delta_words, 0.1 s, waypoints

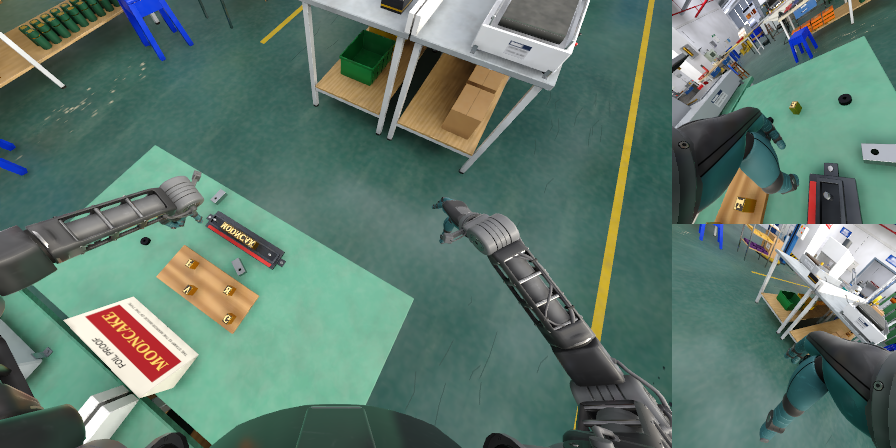R 330 666 263, 0 100 0, 0 0 100, 96, tips 15 -12 123, 21 106 124, 4 106 125, -13 107 122. L -481 684 277, 1 100 -1, 100 -1 2, 28, tips 15 -17 124, 15 -76 125, 7 -44 74, -10 -40 66. Camera 1566, 0 93 36, 100 0 0

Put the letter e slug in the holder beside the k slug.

R right 0 cw 1 L left 37 down 1 away 11 cw 11 open 1t500500500i500500500m499501499r500500500
